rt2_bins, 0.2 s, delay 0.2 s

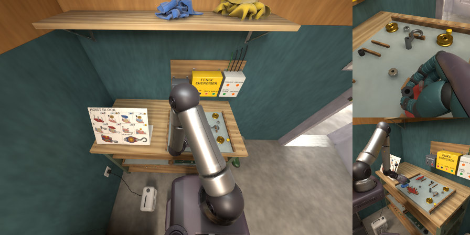R 459 90 114, 66 14 -74, 21 -98 0, 5, tips 15 33 124, 16 61 125, 7 45 63, -10 43 56, -22 42 51. Base. Camera 18 157 864, 63 2 -78, 3 -100 0

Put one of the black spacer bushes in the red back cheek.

0 128 128 124 128 128 128 254 128 128 128 128 128 128 128 128 128 128 128 128 128 128 128 128 128 128
